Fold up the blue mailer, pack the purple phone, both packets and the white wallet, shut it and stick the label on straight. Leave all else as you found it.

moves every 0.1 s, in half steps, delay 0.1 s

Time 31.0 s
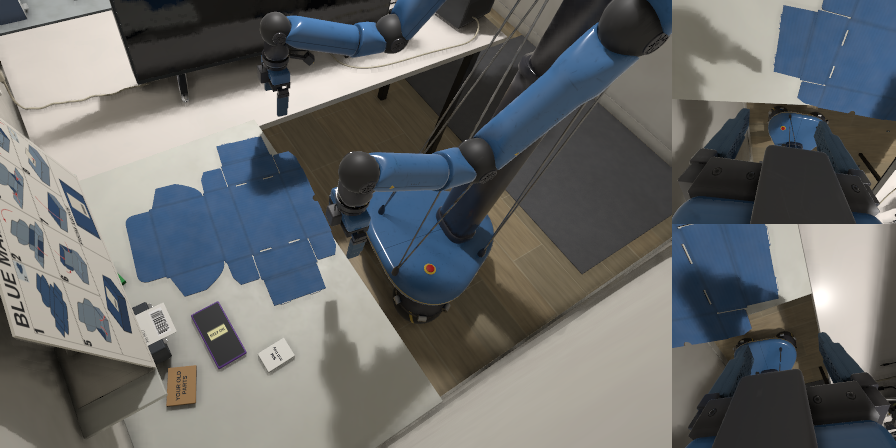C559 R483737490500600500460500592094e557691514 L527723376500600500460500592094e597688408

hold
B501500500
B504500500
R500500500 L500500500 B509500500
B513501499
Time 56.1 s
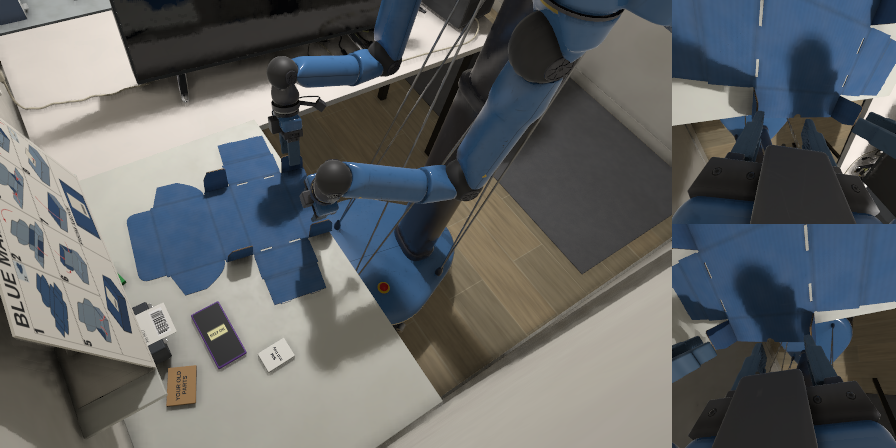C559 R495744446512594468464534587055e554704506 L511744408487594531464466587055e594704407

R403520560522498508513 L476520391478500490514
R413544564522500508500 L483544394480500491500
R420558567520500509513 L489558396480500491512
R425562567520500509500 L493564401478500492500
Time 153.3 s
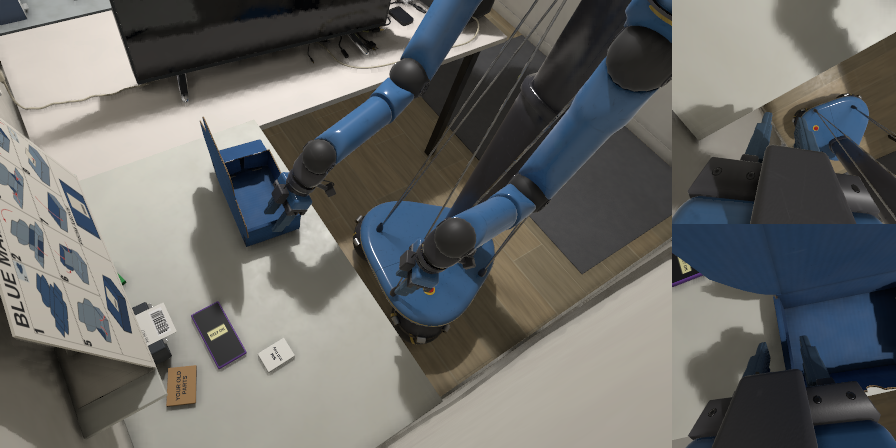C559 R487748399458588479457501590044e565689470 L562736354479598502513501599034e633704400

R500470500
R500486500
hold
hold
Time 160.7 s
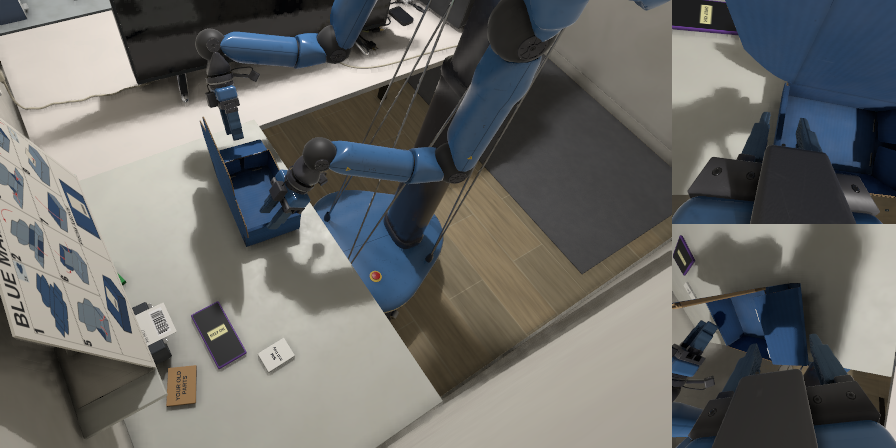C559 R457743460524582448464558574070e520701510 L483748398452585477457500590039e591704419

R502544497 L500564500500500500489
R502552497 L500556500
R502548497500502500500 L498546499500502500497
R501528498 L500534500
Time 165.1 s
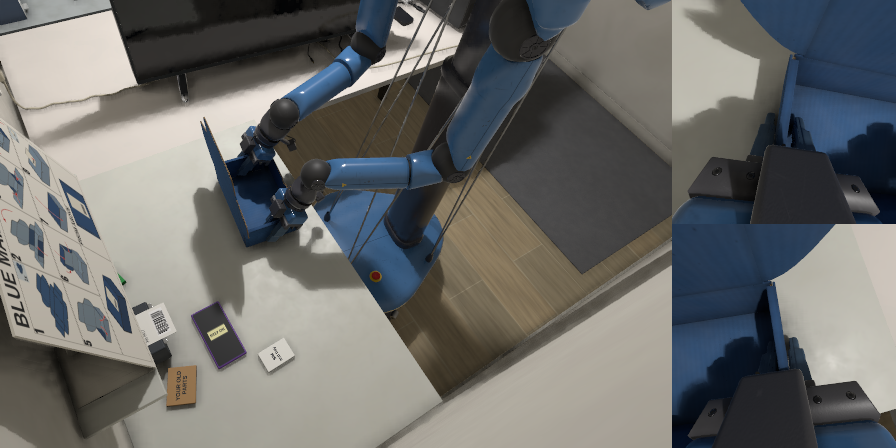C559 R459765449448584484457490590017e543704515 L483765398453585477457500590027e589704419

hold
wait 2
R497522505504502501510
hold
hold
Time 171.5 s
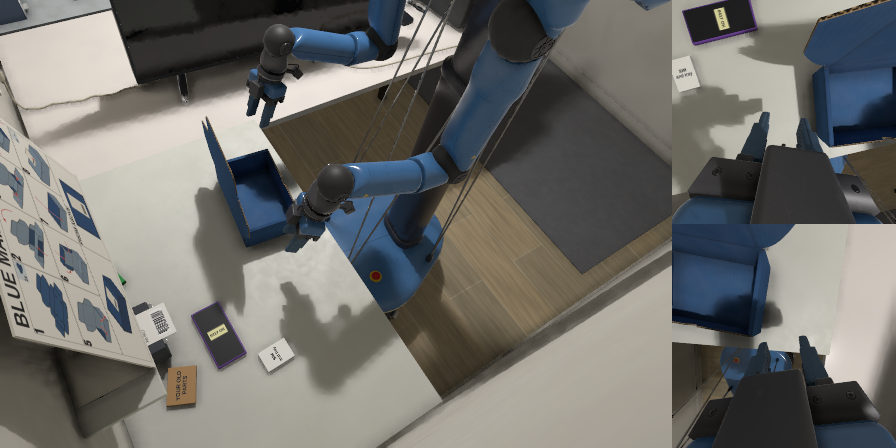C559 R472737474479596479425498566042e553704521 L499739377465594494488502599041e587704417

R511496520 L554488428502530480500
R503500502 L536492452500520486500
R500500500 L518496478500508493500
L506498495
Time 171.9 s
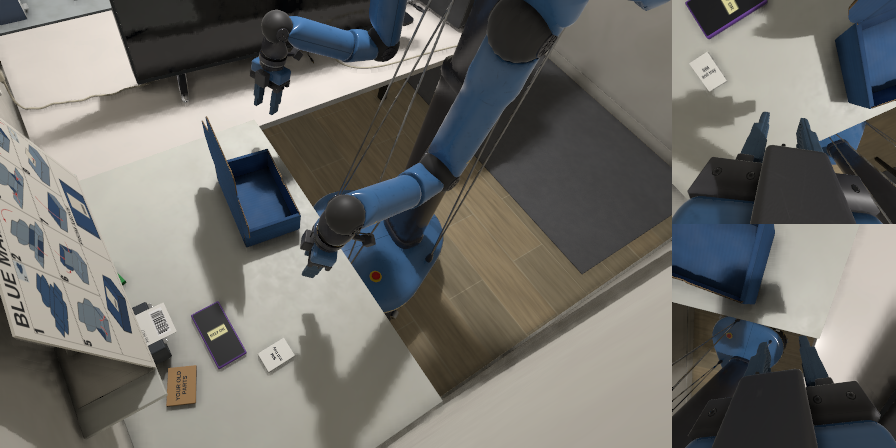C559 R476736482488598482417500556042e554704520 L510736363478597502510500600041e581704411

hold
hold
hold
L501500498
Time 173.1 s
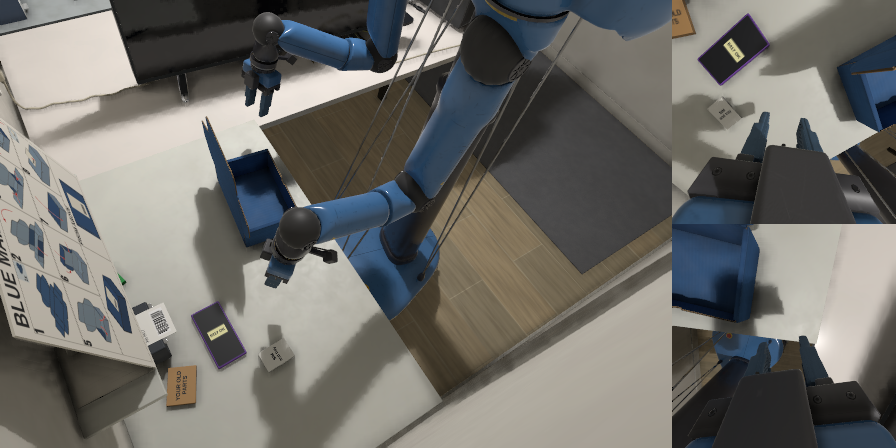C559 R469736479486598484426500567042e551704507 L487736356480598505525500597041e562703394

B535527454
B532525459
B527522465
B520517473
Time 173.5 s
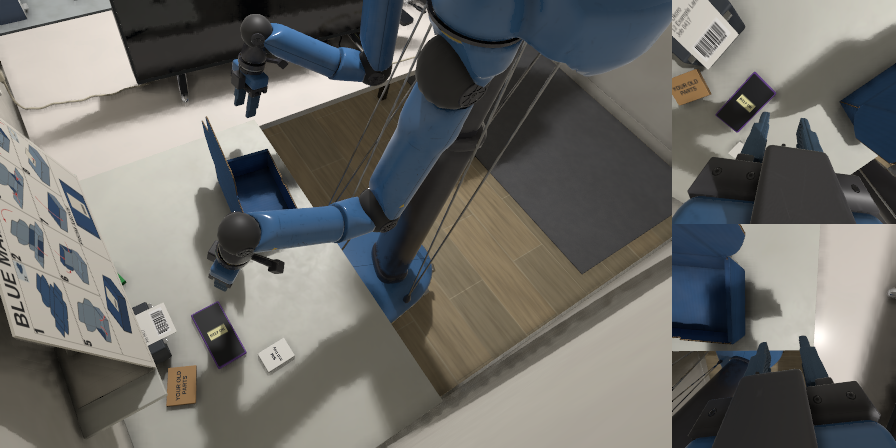C559 R461736478484598487436500577042e546704494 L462736353481598508538500592041e542703381

B513511482
B506505492
hold
hold
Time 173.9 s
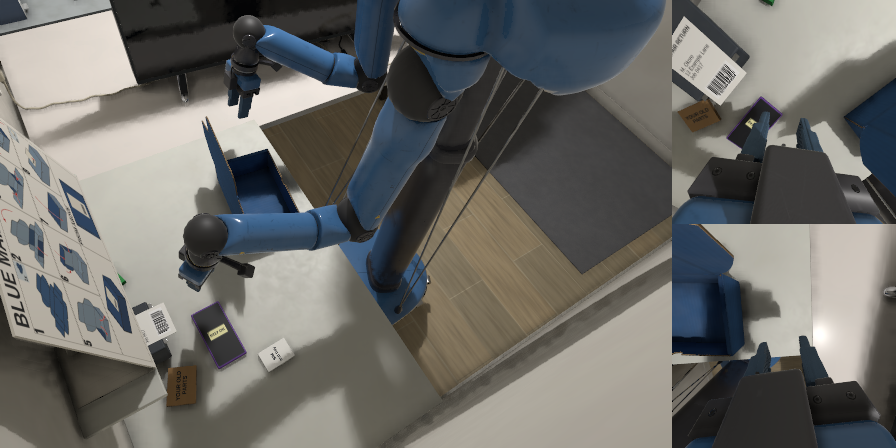C559 R457736478483598488440500580042e544704489 L451737353482598509544500590041e533703376

hold
L498500499
hold
hold
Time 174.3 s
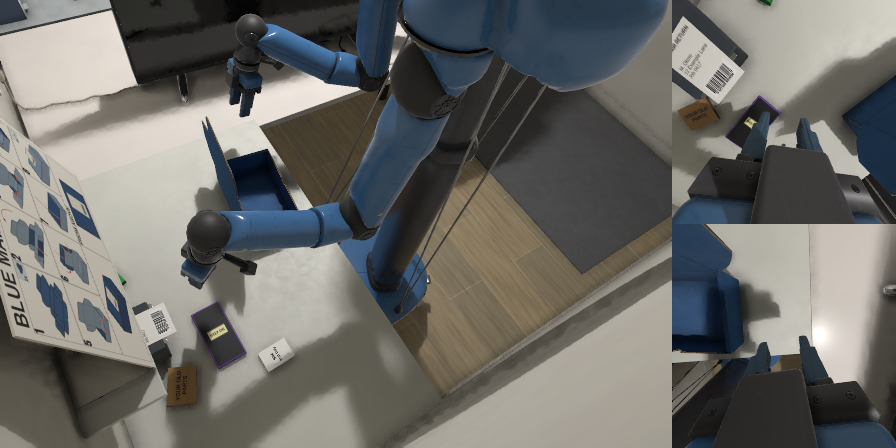C559 R458736479483598487440500580042e544704489 L452736354481598509543500590041e533703377

hold
hold
L511514474495520494517
L520532446489540488536
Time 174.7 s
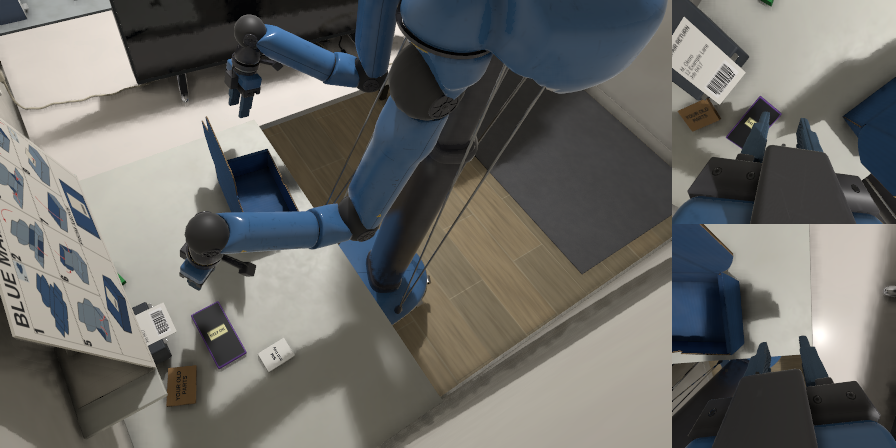C559 R458736478483598487440500580042e544704489 L451736353481598509543500590041e533703376

L524538434487546487500
L524538434487546487540
L521536437489546488540
L520530446489542488540
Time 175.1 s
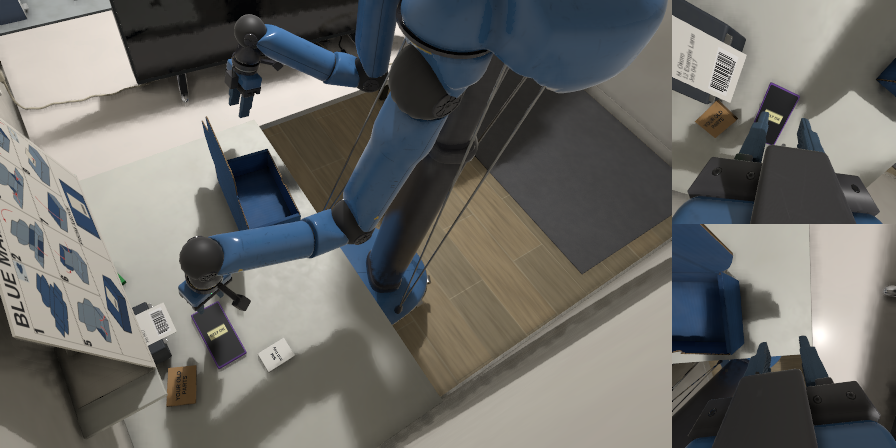C559 R458736478483598487440500580042e544704489 L456744340493600505570501571050e530703373

L512518465491526492530
L504508483495510497500
L503502495498504499500
hold
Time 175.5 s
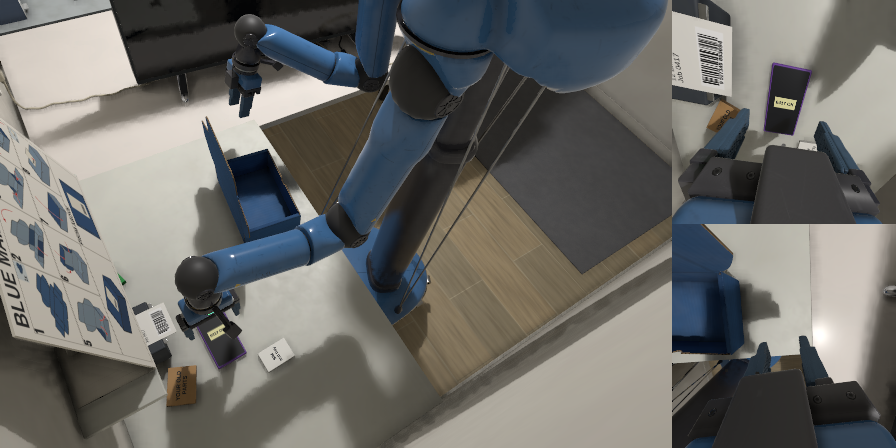C559 R458736478483598487440500580042e544704489 L459748332500600500583500555094e527702371

hold
hold
L503532499
L506564499
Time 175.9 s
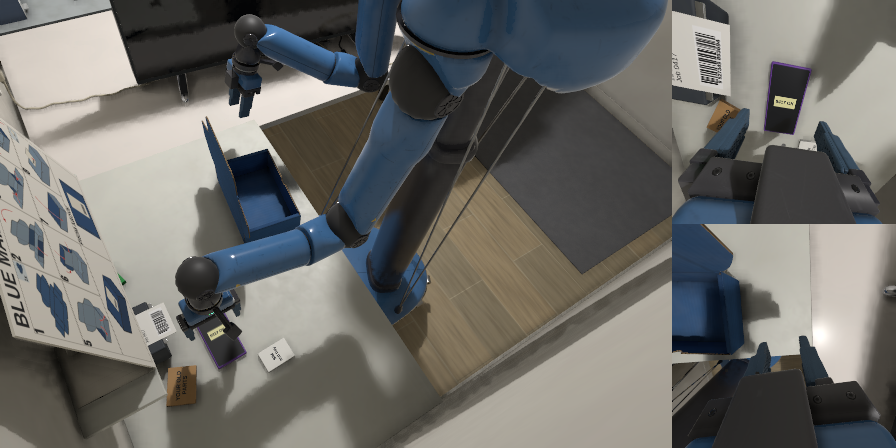C559 R458736478483598487440500580042e544704489 L459749332500600500584500554094e528702371

L508570498
L506562499
L503552499
L501542498
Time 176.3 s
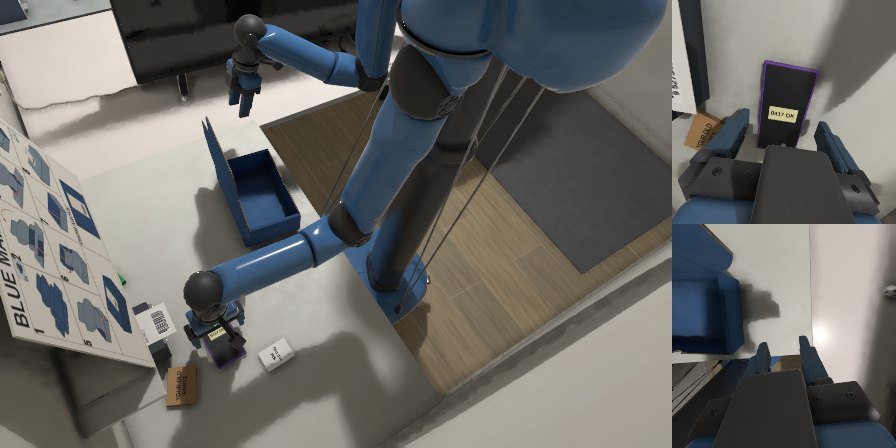C559 R458736478483598487440500580042e544704489 L460764332500600500584499554094e529702372

L500522500
L500506500500502500500
hold
L500498500499500502470
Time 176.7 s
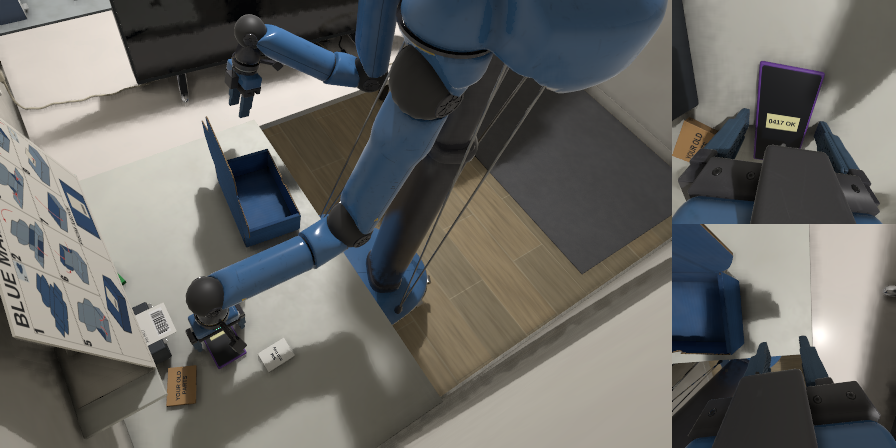C559 R458736478483598487440500580042e544704489 L460769331500600500585500553094e529702372

hold
L500500500500500500500
hold
hold
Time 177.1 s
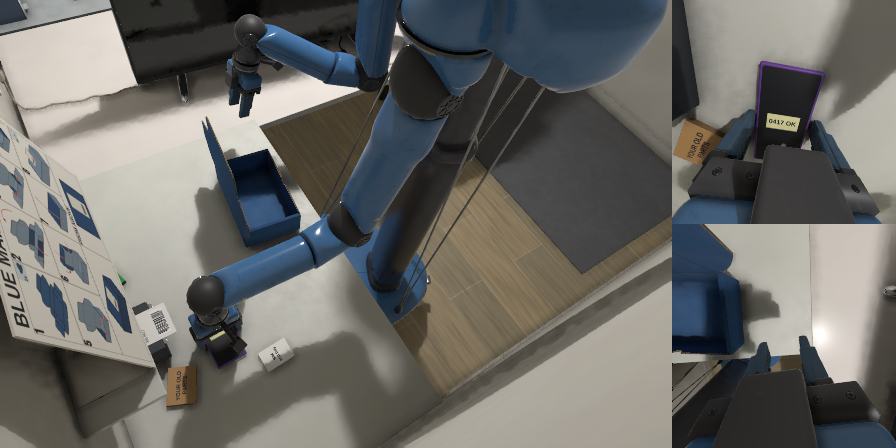C559 R458736478483598487440500580042e544704489 L460769331500600500584500554072e529702372

hold
hold
L502500501500500500493
L502500501500500500504
hold
L500500500
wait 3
L500456500
L502414501
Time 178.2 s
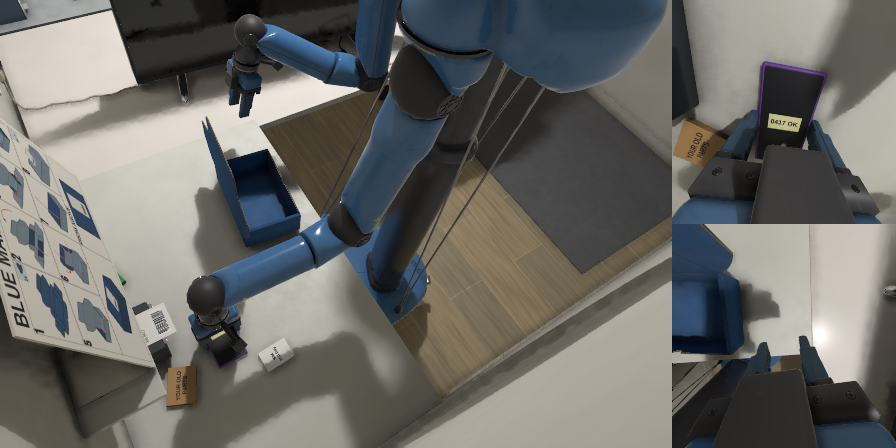C559 R458736478483598487440500580042e544704489 L460769331500600500584500554071e529702372

L512410511
L530426523
L554450542501502498500
L573474560501504498500
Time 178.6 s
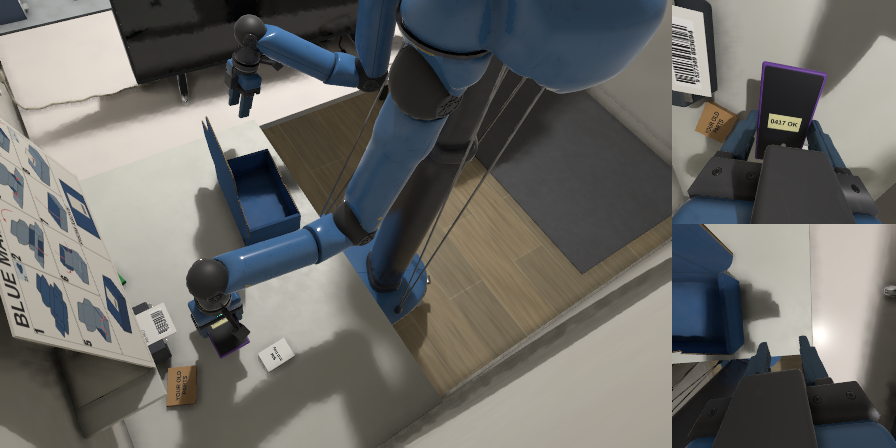C559 R458736478483598487440500580042e544704489 L463751334500600500584501554071e532703374

L586488569500504500500
L593492573500504500500
L593494576
L589496576501504498500
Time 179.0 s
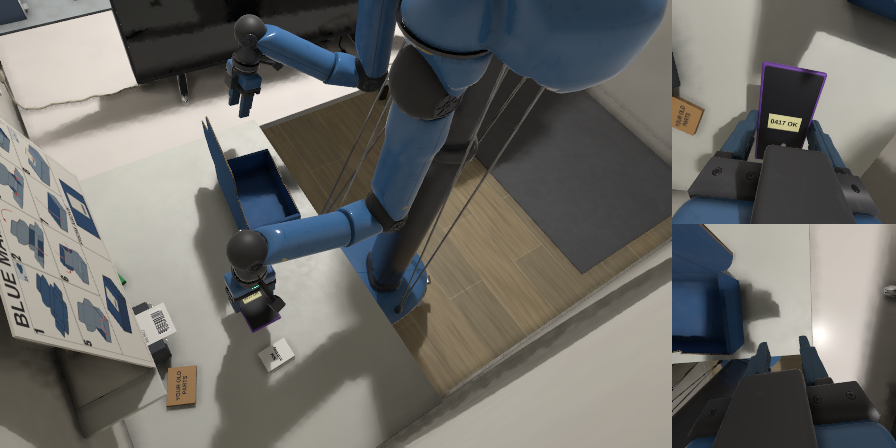C559 R458736478483598487440500580042e544704489 L481747348500600499586501551071e551704384

L573496577
L553496582502504501500
L525498587502504501500
L501498593501504498500
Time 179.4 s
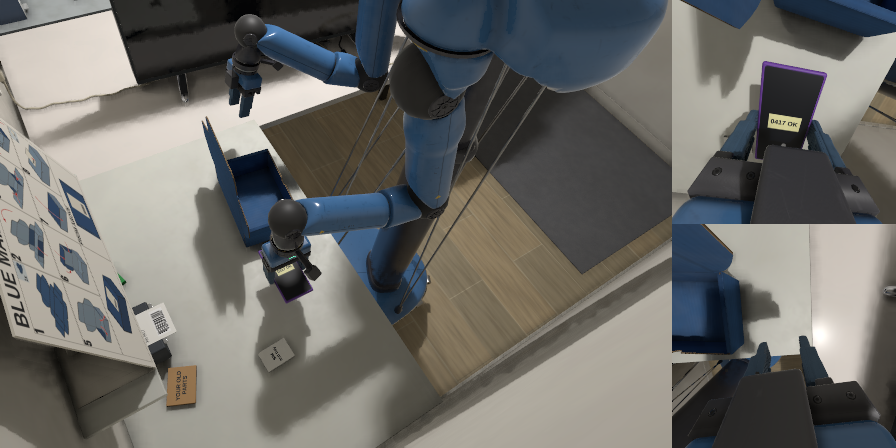C559 R458736478483598487440500580042e544704489 L497746365500600499587501549071e573700390

L474498598
L453500604502504501500
L446500606
L445498608503504499500
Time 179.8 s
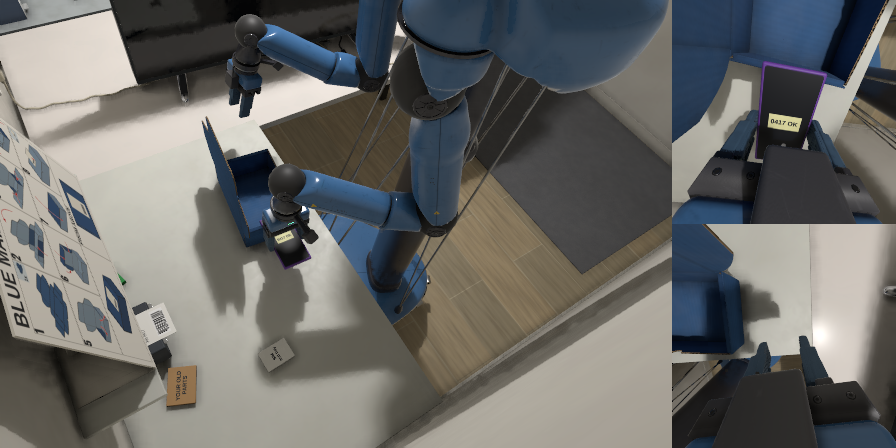C559 R458736478483598488440500580042e544704489 L494746387500600499589501546071e572700378

L442498608503504499500
L444498607
L446498603502502501500
L451498592502504501500
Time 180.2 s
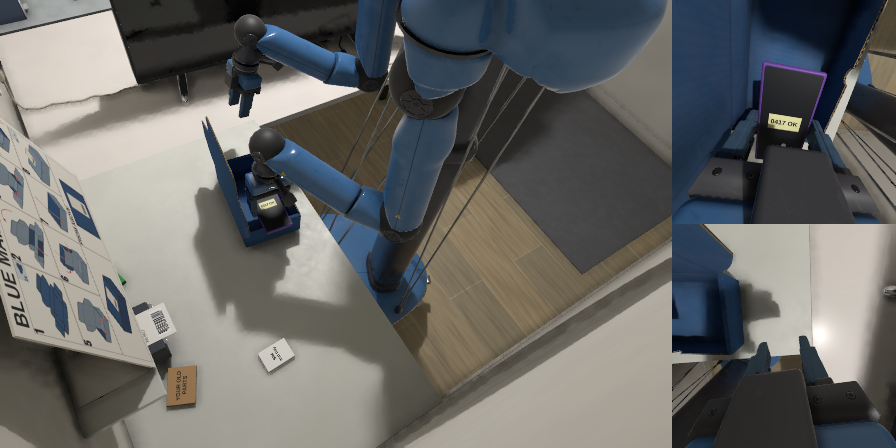C559 R458736478483598488440500580042e544704489 L482747410500600499590500544071e553704378

L468498561
L484498530
hold
hold
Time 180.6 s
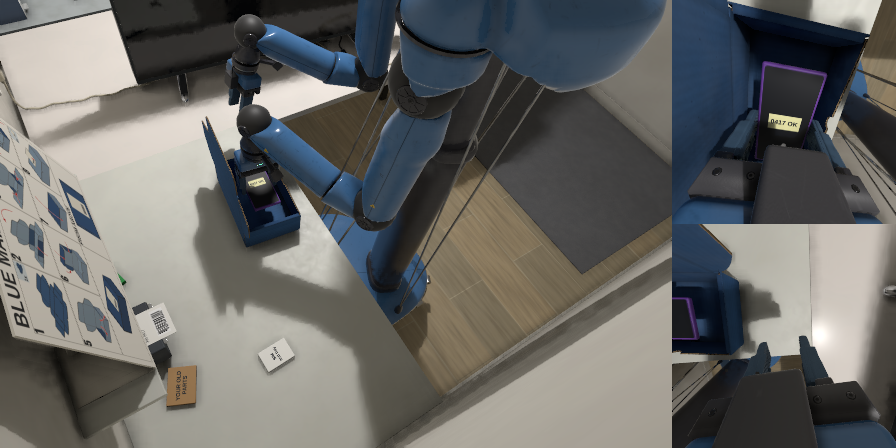C559 R458736478483598487440500580042e544704489 L475747424500600500590500543071e542704383

hold
hold
L499534502
L500570500
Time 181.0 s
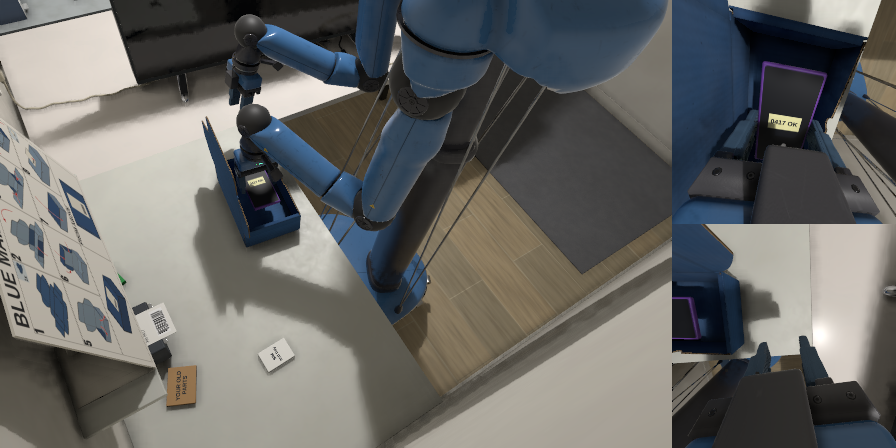C559 R458736478483598487440500580042e544704489 L475747424500600500590500543071e542704383

L501582498
L501574498
L500554500
L500536500500500500510
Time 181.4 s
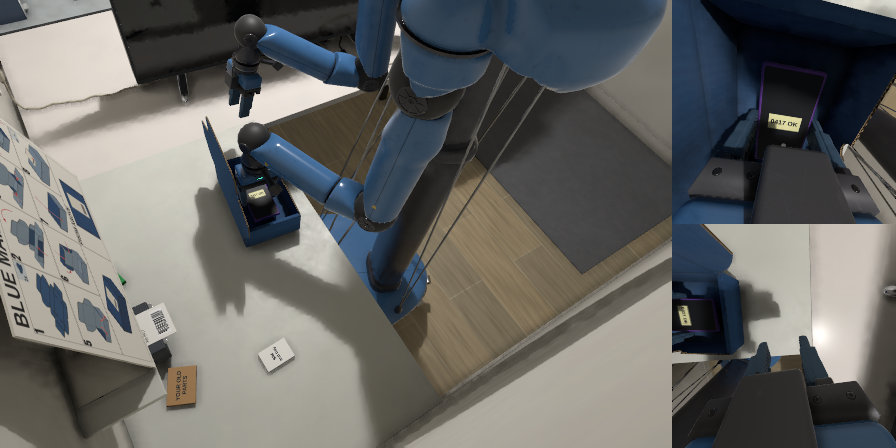C559 R458736478483598487440500580042e544704489 L475761424500600500590500543071e543704383

L500518500500500500509
hold
hold
hold
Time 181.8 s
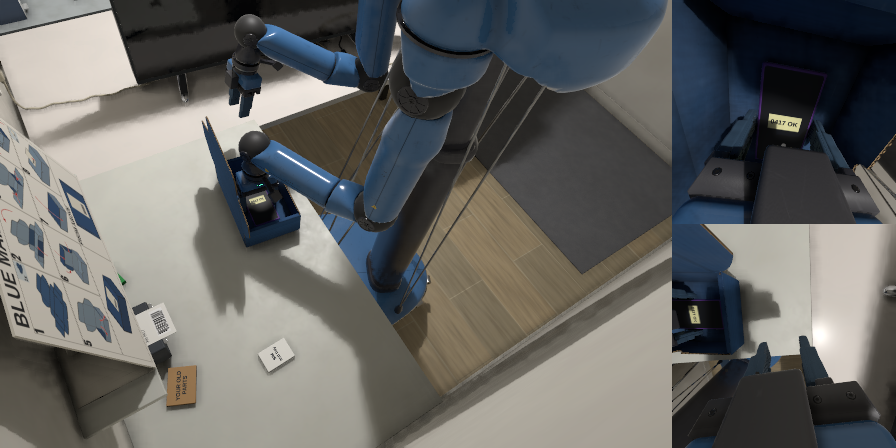C559 R458736478483598487440500580042e544704489 L475768424500600500590500543081e543704383

hold
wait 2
L500454500
L500410500
L505398493500496500500
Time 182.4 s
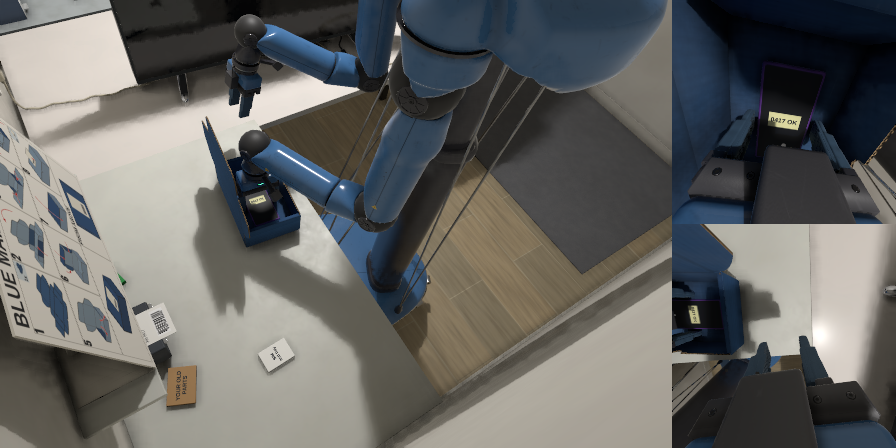C559 R458736478483598487440500580042e544704489 L475764424500600500590500543080e543704383

L512410482500486500503
L533438452502466501500
L551464423502446504505
L561476408502434504500
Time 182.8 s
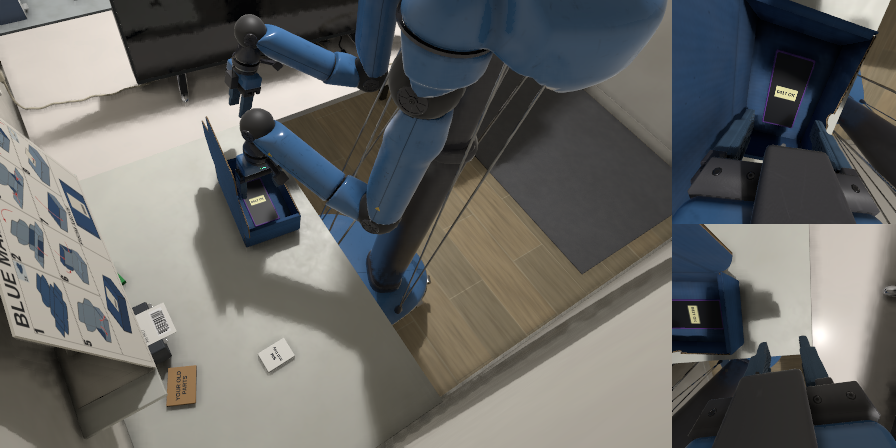C559 R458736478483598487440500580042e544704489 L478745419499600501584501554083e547704380

L562476407503432502500
L559478407503434502500
L551480409501434503504
L535486407499432504500
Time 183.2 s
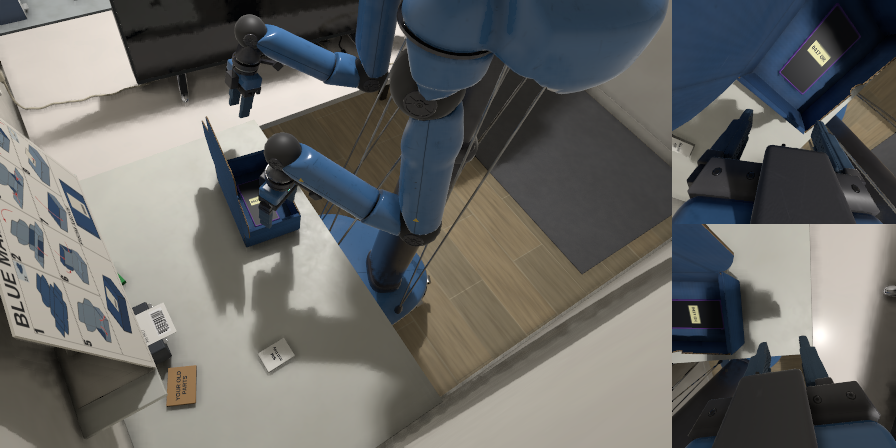C559 R458736478483598487440500580042e544704489 L489741401496600502554500584085e568701375

L516492406499432504500
L494498406498434503500
L474502404495434504500
L456508402495432504500
